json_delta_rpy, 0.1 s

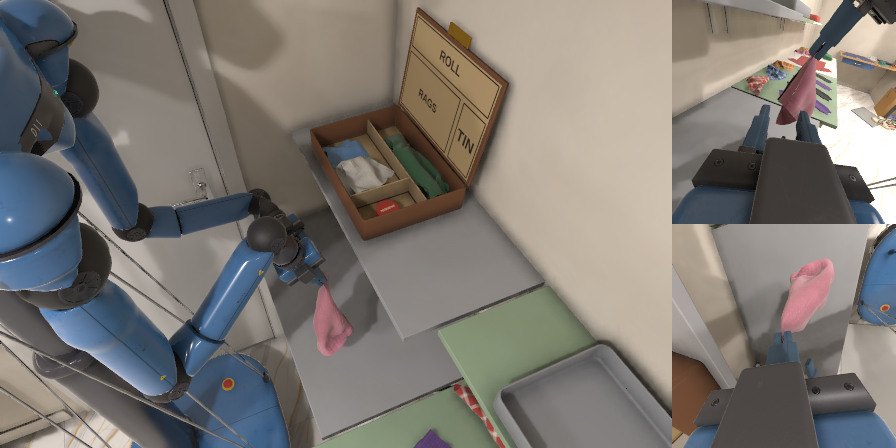R 437 -83 324, 41 3 -91, -91 -8 -41, 2. L 442 36 252, 32 -93 -16, -95 -32 0, 40. Base. Camera 303 -669 1196, 20 63 -75, 93 -36 -5

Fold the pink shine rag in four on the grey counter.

{"right": {"grip": 0.00}, "left": {"position": {"x": 2.8, "y": -8.1, "z": -0.9}}}
